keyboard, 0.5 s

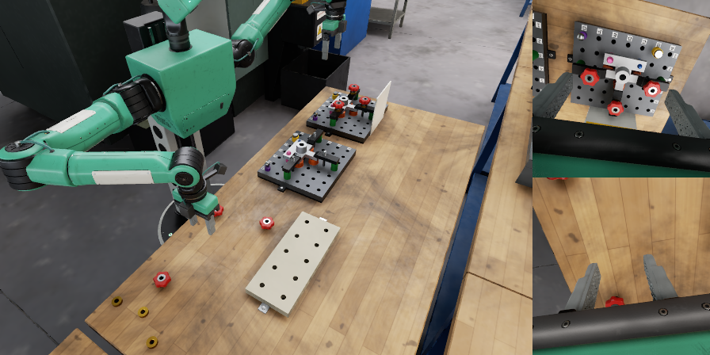R -199 706 589, 0 100 1, 84 0 -54, 52. L 231 538 1306, -1 100 0, 51 0 86, 110. Base. Camera 824, -3 67 74, 100 4 0

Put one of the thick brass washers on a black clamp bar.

R> a74 f6 s93
